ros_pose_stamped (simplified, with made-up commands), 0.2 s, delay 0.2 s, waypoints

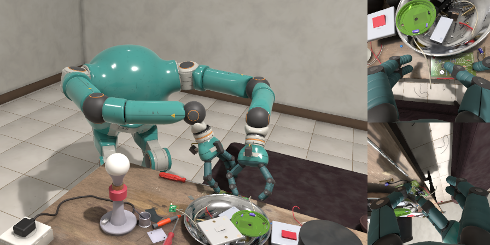R 712 142 26, 36 36 -86, -52 84 13, 70, tips 0 -44 145, 12 43 147, -12 43 147. L 805 173 30, 53 -33 -78, -71 -68 -20, 62, tips 0 39 139, 12 -40 141, -12 -40 141. Camera 1538 -358 663, -83 35 -42, 36 93 6
right_pose: {position: {x: 0.7124, y: 0.1419, z: 0.0256}, orientation: {x: -0.249, y: 0.932, z: 0.132, w: 0.226}}
right_gripper: {position: 0.0700}
right_thumb: {thumb_x: 0.0000, thumb_y: -0.0442, thumb_z: 0.1454}
right_index: {index_x: 0.0115, index_y: 0.0429, index_z: 0.1467}
right_middle: {middle_x: -0.0115, middle_y: 0.0428, middle_z: 0.1467}
left_pose: {position: {x: 0.8054, y: 0.1731, z: 0.0299}, orientation: {x: 0.854, y: -0.400, z: 0.332, w: 0.041}}
left_gripper: {position: 0.0616}
left_thumb: {thumb_x: 0.0000, thumb_y: 0.0389, thumb_z: 0.1391}
left_index: {index_x: 0.0115, index_y: -0.0397, index_z: 0.1411}
left_middle: {middle_x: -0.0115, middle_y: -0.0398, middle_z: 0.1409}

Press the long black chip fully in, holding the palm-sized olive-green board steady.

right_pose: {position: {x: 0.7078, y: 0.1421, z: 0.0311}, orientation: {x: -0.250, y: 0.933, z: 0.134, w: 0.223}}
right_gripper: {position: 0.0710}
right_thumb: {thumb_x: 0.0000, thumb_y: -0.0439, thumb_z: 0.1448}
right_index: {index_x: 0.0115, index_y: 0.0432, index_z: 0.1467}
right_middle: {middle_x: -0.0115, middle_y: 0.0432, middle_z: 0.1467}
left_pose: {position: {x: 0.8019, y: 0.1768, z: 0.0544}, orientation: {x: 0.855, y: -0.404, z: 0.324, w: 0.026}}
left_gripper: {position: 0.0705}
left_thumb: {thumb_x: 0.0000, thumb_y: 0.0473, thumb_z: 0.1429}
left_index: {index_x: 0.0115, index_y: -0.0396, index_z: 0.1412}
left_middle: {middle_x: -0.0115, middle_y: -0.0402, middle_z: 0.1410}
